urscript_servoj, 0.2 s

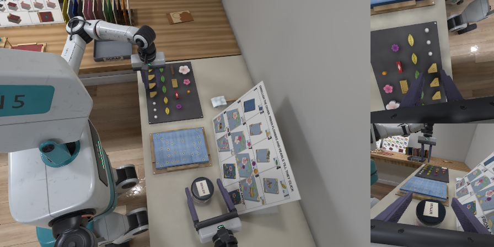R joints 81 77 -88 101 -20 61 -87, 438 -187 96, 7 95 -31, 100 -7 0, 105. L joints 111 67 -92 112 -76 102 -55, 398 319 83, 0 -1 -100, -98 19 0, 43. Torso joints 205. Base. Camera 284 -343 898, 20 45 -87, 94 -35 3
servoj([1.4106, 1.3354, -1.5303, 1.7647, -0.3566, 1.0568, -1.5171]) # right
rq_move(47) # right
servoj([1.9369, 1.1643, -1.6123, 1.9470, -1.3224, 1.7842, -0.9543]) # left
rq_move(169) # left
set_torso([0.205])
set_base([0.000, 0.000, 0.0000])

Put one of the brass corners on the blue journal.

servoj([1.8902, 1.1833, -1.6289, 1.9650, -1.3646, 1.7371, -0.9657]) # left
set_base([0.000, 0.000, 0.0001])
